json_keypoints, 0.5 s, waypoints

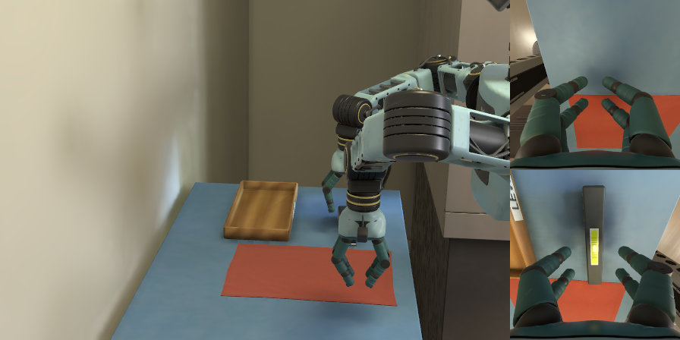R 360 -280 70, 0 0 -100, -100 -9 0, 64, tips 19 -40 132, 19 40 131, -19 40 131, -19 -40 131. L 335 137 88, 0 0 -100, 100 -1 0, 19, tips 19 18 131, 19 -18 131, -19 -18 131, -19 18 131. Base. Camera 363 1564 754, 11 -94 -31, -99 -12 0
{"right": {"points": [360.5, -279.8, 190.2, 402.3, -276.1, 70.2, 318.5, -283.3, 70.3], "thumb": [18.6, -40.3, 131.5], "index": [18.6, 40.0, 131.2], "middle": [-18.6, 39.9, 131.3], "ring": [-18.6, -39.6, 131.0]}, "left": {"points": [335.4, 137.3, 207.9, 354.7, 136.4, 87.8, 315.6, 136.9, 87.9], "thumb": [18.6, 17.5, 131.2], "index": [18.6, -17.8, 131.1], "middle": [-18.6, -18.0, 131.3], "ring": [-18.6, 18.0, 131.3]}, "base": [0.0, 0.0, 0.000]}

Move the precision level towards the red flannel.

{"right": {"points": [362.4, -286.5, 168.5, 398.5, -283.6, 48.5, 325.9, -289.8, 48.6], "thumb": [18.6, -33.8, 131.5], "index": [18.6, 33.7, 131.2], "middle": [-18.6, 33.6, 131.3], "ring": [-18.6, -33.3, 131.1]}, "left": {"points": [335.2, 137.3, 207.9, 354.5, 136.5, 87.9, 315.4, 137.0, 88.0], "thumb": [18.6, 17.8, 131.3], "index": [18.6, -18.2, 131.3], "middle": [-18.6, -18.3, 131.4], "ring": [-18.6, 18.4, 131.4]}, "base": [-0.2, -0.1, 0.000]}
